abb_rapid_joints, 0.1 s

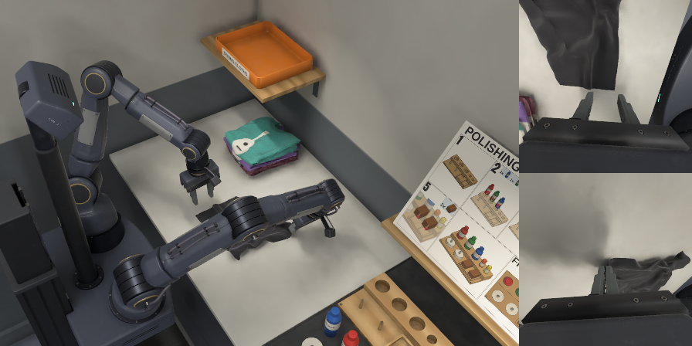R joints 7 51 4 59 -2 82 86, 570 -202 32, -21 36 -91, -98 -9 19, 2. L joints -25 27 17 107 -27 61 -33, 368 11 94, 5 -1 -100, -100 -1 -5, 44. Torso joints 399. Base. Camera -160 -1043 1404, 40 57 -72, 83 -55 3
T_ROB_R: MoveAbsJ [6.6,51.0,3.9,58.6,-2.3,82.5,86.0], vmax, fine, tool0;
T_ROB_R: g_MoveTo 1.8;
T_ROB_L: MoveAbsJ [-25.3,26.6,16.6,106.9,-27.4,61.4,-32.8], vmax, fine, tool0;
T_ROB_L: g_MoveTo 44.5;
Set_torso [399.5];
Set_base [0.0,0.0,0.0];

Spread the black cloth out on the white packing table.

T_ROB_R: g_MoveTo 5.1;
T_ROB_L: MoveAbsJ [-25.8,27.2,16.5,107.1,-28.0,61.2,-32.3], vmax, fine, tool0;
Set_base [0.1,0.2,0.0];
